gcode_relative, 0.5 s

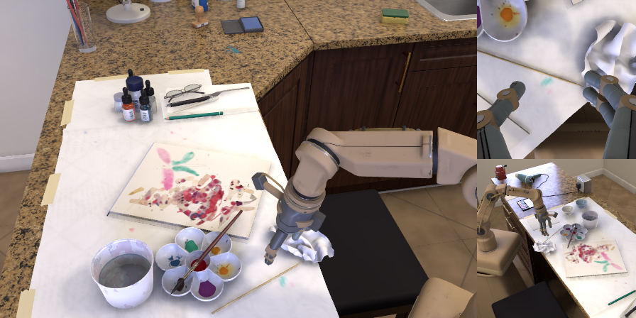R 411 99 73, 21 2 -98, -1 -100 -2, 58, tips 0 -39 122, 10 34 123, -10 34 123. Camera 179 556 688, 44 -63 -64, -82 -58 0

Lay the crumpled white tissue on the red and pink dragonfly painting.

G91 G1 X-0.3 Y-27.1 Z-2.8 A-0.7 B-6.4 C12.3 S50.4
M100 (thumb) 0.0 2.6 0.1
